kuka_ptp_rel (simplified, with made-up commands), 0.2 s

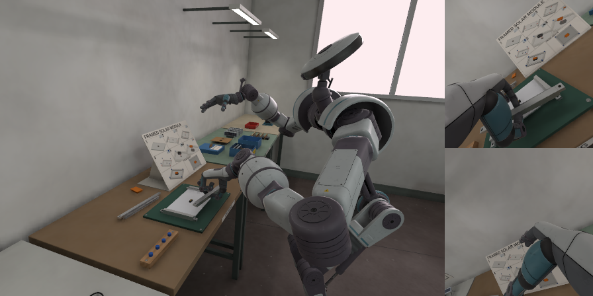R joints 24 65 30 138 -115 61 -80, 609 -338 1165, 49 76 -43, 82 -57 -9, 119, tips 21 -14 152, 30 130 154, 6 130 155. L joints 89 58 -80 137 20 -68 63, 601 104 856, 25 -1 -97, -90 38 -23, 6, tips 24 -39 133, 27 -75 135, 9 -55 78. Torso joints 397. Camera 549 1076 1385, 0 -95 -30, -100 -1 4

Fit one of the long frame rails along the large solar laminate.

L: PTP_REL {A1 -2.02, A2 -0.11, A3 0.47, A4 -0.05, A5 -2.78, A6 -2.93, A7 4.09}
L: GRIP(0.0)
